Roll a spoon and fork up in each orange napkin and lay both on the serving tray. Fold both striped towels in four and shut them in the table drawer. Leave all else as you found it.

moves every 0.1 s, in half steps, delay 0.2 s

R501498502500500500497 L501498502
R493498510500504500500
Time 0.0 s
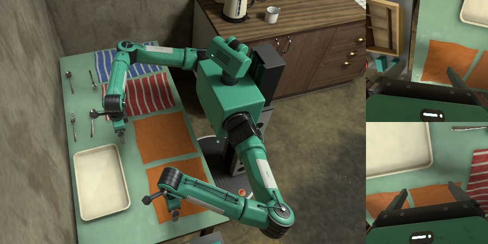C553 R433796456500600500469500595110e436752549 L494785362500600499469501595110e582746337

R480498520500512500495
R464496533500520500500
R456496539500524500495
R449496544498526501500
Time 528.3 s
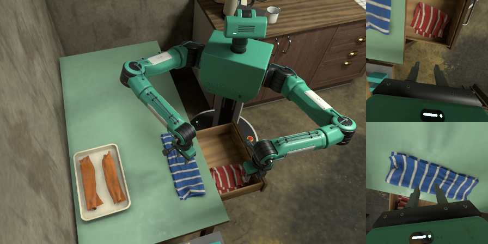C553 R508807423499600502435497576039e452739495 L580793397500600500595500530039e667749431

R528516440500532500500
R527518438498534501503
R526522440499534503500e565524454
R525528443501530502500e567526458
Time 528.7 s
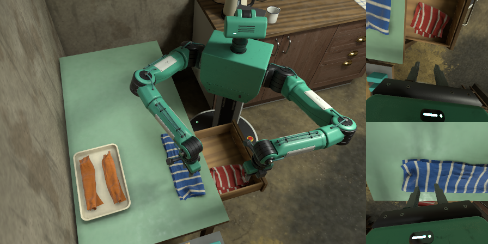C553 R514811410499600504456496590042e464743485 L581793397500600500595500531039e667749431

R521538449500518500500e561534460
R516548458
R510552469
R507550482498500501500
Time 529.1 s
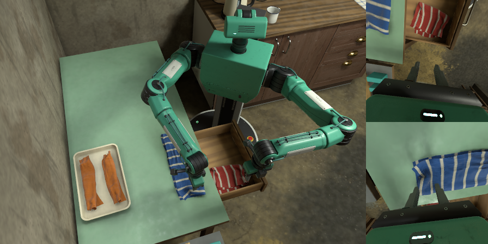C553 R519818399499600505469495595042e473747479 L581793397500600500595500531039e667749431

R503532492
hold
hold
hold
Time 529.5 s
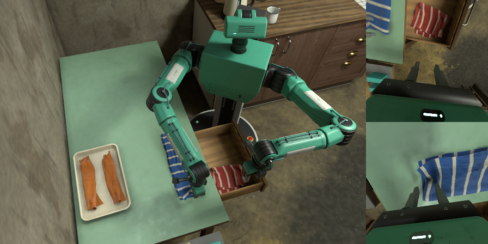C553 R520826395498600505469495595042e479754475 L581793397500600500595500531039e667749431

hold
hold
R495498504 L495498504
R493498505 L493498505
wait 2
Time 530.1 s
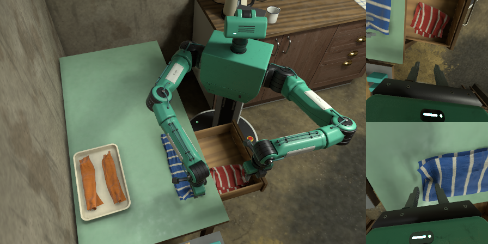C553 R520826396498600504469495595042e478754475 L580793397500600500595500531039e666749431

R499498503
hold
R499504503
R496518502
R496528502
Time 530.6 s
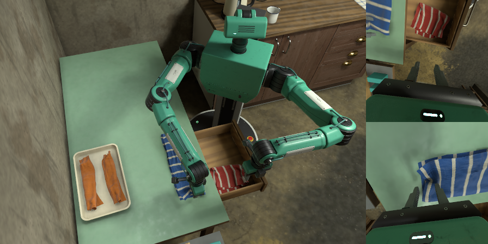C553 R520826396498600504469495595042e478755475 L580793397500600500595500531039e666749431

R497524503
R499516503
R499512503
R499510503500500500497
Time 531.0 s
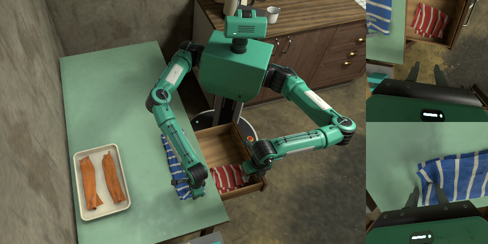C553 R519831396499600504469495595042e478758475 L580793397500600500595500531039e666749431

R498504505
R498504505502500499494
R497504508503500501500
R497504508503500501489
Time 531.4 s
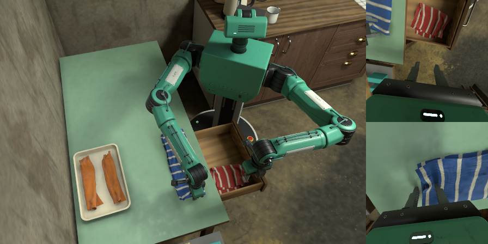C553 R519832396499600504469496595042e478758475 L580793397500600500595500531039e666749431

R496504511503500503500
R497504512505500502490
R497504512
R496504511505500502494
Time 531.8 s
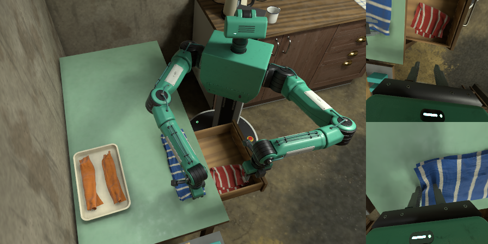C553 R519832396498600505470495595026e478758475 L580793397500600500595500531039e666749431

R497504512e509504496
R497504512505500502494e508502499
R495506513e507502497
R497504512505498502495e509506496
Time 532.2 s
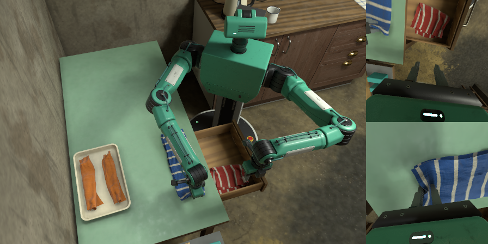C553 R519832397498600507470493595015e478757475 L580793397500600500595500531039e666749431

R495506513505498502500
R496504511504500500497
R496506511504500500500
R498506510504500500500
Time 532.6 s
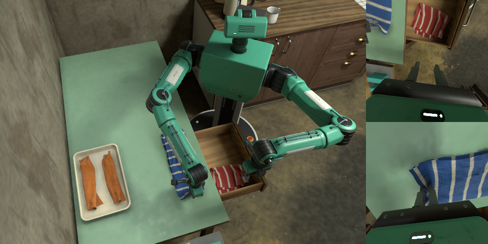C553 R518832398497600509469490595005e478757475 L580793397500600500595500531039e666749431

R498504510503500503500
hold
R497506508503500501500
hold
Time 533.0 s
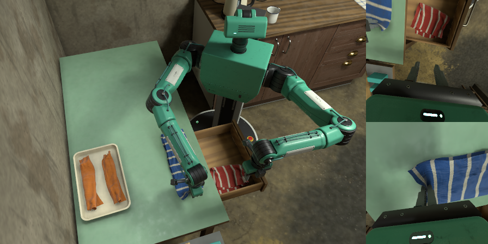C553 R518832399496599511470488595004e478757475 L580793397500600500595500531039e666749431

hold
hold
hold
R495488518500500500500
R491470530497500499500
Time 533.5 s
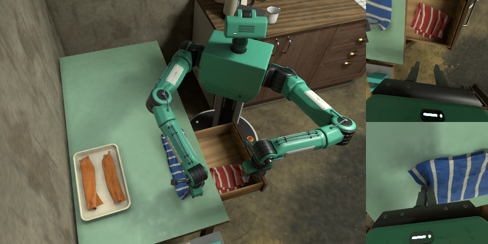C553 R518832399496599511470488595004e478757475 L580793397500600500595500531039e666749431

R487452536493500499500
R488446542490500498500
R487444550489500496500e446454537
R486444552491500495500
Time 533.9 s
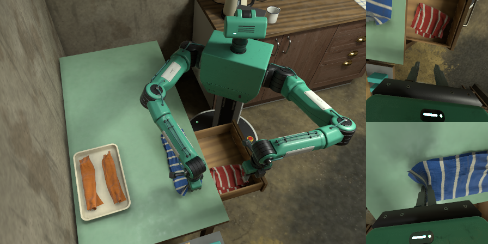C553 R516825406497600507470492595004e469751480 L580793397500600500595500530039e666749431

R486446552492500497500
R485450550492500497500
R486456548492500497500
R487460545492500497500
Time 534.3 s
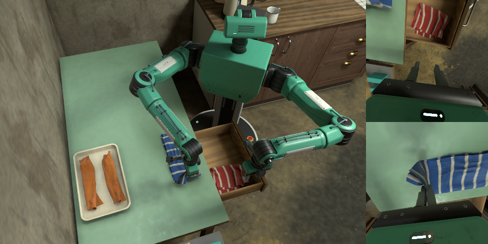C553 R513814416499600500469500595004e458741489 L580793397500600500595500531039e666749431

R487460545489500496500
R487460545487500495500e460474548
R486460548487500495500
R486460548488500497500
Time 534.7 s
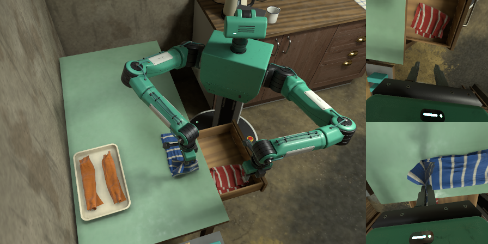C553 R510806426502600492470508595004e448736499 L580793397500600500595500531039e666749431

R487462545489500496500
R491468539492500497500
R494480522495500498500
R498492510
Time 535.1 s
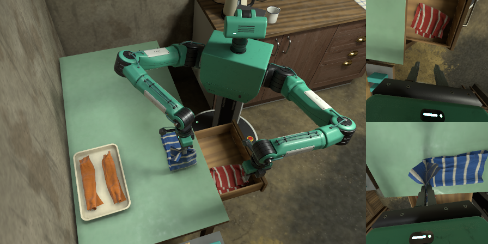C553 R508798435505599484470516594004e441732510 L580793397500600500595500531039e666749431

hold
hold
hold
hold
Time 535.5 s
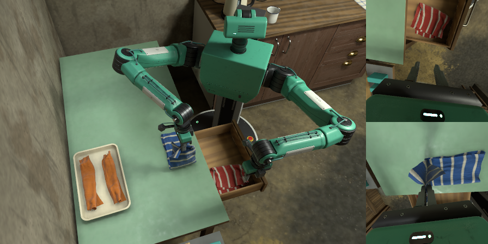C553 R507797435505598483470517594004e440732511 L580793397500600500595500531039e666749431

hold
hold
hold
hold
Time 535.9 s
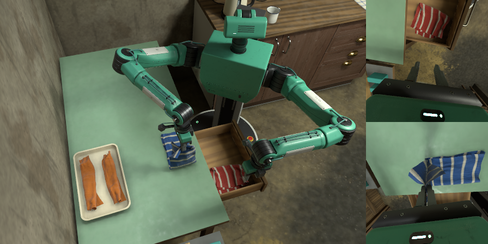C553 R507797436505599484470517594004e440732511 L580793397500600500595500531039e666749431

hold
R496510517497500499500
R493522534495500498500
R487532545495500498500 L499498503
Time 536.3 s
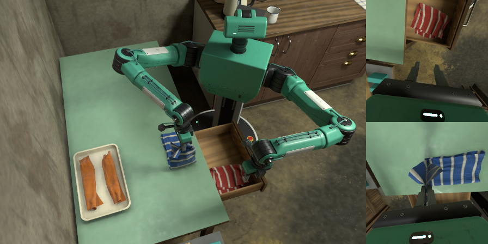C553 R507798436505598483470518594004e439732512 L580793397500600500595500531039e666749431

R487534550493500499500
R487538554492500497500e468516541
R486540558492500497500
R485542561492500497500
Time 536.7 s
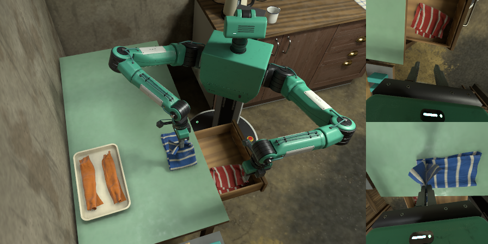C553 R505806446507597478470523593004e433736520 L580793397500600500595500531039e666749431

R484544562490500498500
R484542562490500498500
R485542559492500497500
R487540556492500497500
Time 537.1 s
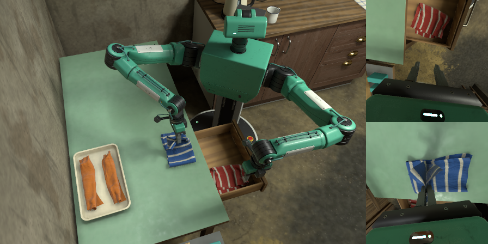C553 R501815459509595472471530591004e425741530 L580793397500600500595500531039e666749431

R488536551493500499500e478526545
R490530546495500498500e483520540
R493524538495500498500
R494520531495500498500
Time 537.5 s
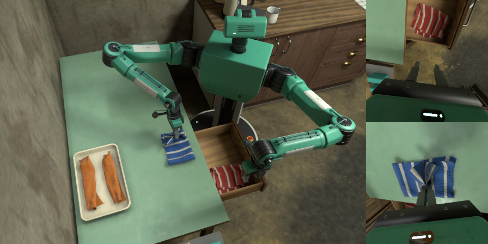C553 R498823469511594467471535589004e420747540 L580793397500600500595500531039e666749431

R495518528495500498500
R495514524495500498500
R496510521493500499500
R498504514
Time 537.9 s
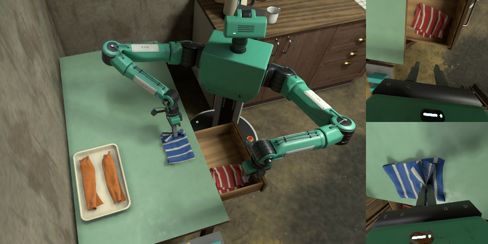C553 R497827475512592463472539588004e417752547 L580793397500600500595500531039e666749431

hold
hold
hold
hold
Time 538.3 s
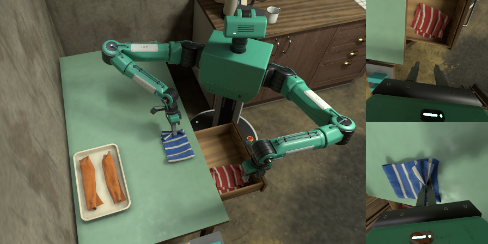C553 R497828477512591461472541587004e417753550 L580793397500600500595500531039e666749431

hold
hold
R503500501
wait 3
R501498502500500500506
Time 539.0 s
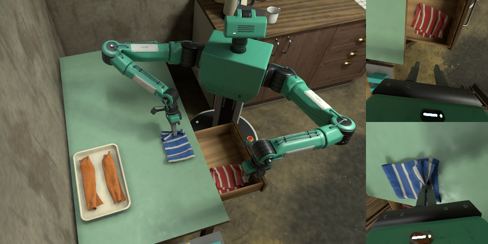C553 R497828476512591461472541587004e417753549 L580793397500600500595500531039e666749431

R500498504502500499516
R500498504503500501500
R499498507503500501500
R498498510505500502500
R496500515508500503500
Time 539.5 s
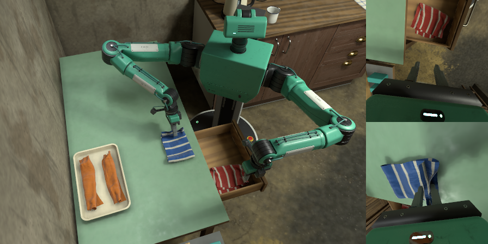C553 R497828477512592462472539588020e417753549 L580793397500600500595500531039e666749431

R495502518508500503500
R494502520510500502500
R493500525512500503500
R491498528515500504500
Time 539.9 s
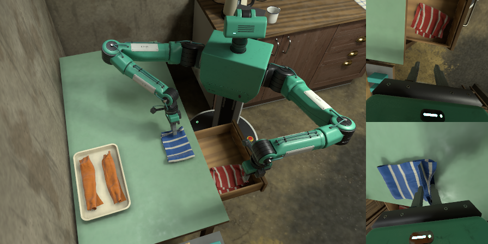C553 R496828480511594467471534589020e417752550 L580793397500600500595500531039e666749431

R491498530516500506500
R491494530516500506503
R492474527518500507500e508472492
R493450523520498506503e512458493
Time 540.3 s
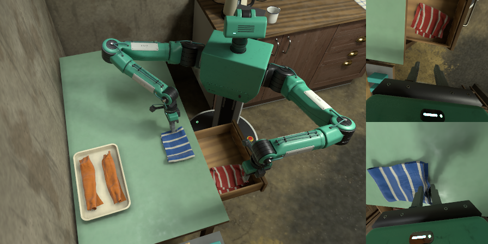C553 R494828485507597477471524593020e417750551 L580793397500600500595500531039e666749431

R502430510521492508500
R511426500518486507500
R508450494512490503500
R504480498
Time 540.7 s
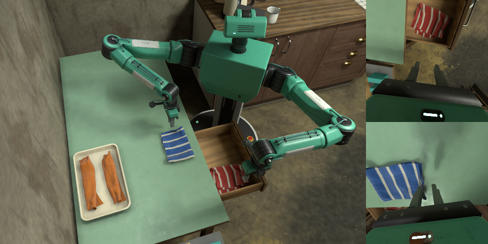C553 R493817489503600491466509594026e420741547 L580793398500600500595500531039e666749431

hold
hold
hold
hold
